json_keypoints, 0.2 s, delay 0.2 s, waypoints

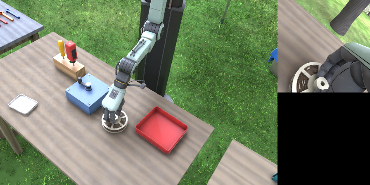R 599 -90 50, 0 0 -100, 94 -34 0, 24, tips 20 34 148, 31 76 150, 8 77 149, -14 49 77. Camera 1288 113 1021, -67 -10 -74, -22 97 7
{"arm": {"points": [599.2, -90.3, 170.3, 578.2, -82.9, 50.3, 619.6, -97.7, 50.2], "thumb": [19.7, 33.5, 148.1], "index": [30.7, 76.5, 149.6], "middle": [7.9, 76.8, 149.4], "ring": [-13.5, 48.8, 77.5]}}

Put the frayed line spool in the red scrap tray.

{"arm": {"points": [596.9, -80.3, 190.3, 583.1, -75.4, 70.3, 610.4, -85.2, 70.3], "thumb": [21.7, 51.5, 143.1], "index": [29.7, 67.5, 147.6], "middle": [7.9, 67.8, 146.3], "ring": [-13.5, 48.4, 73.0]}}
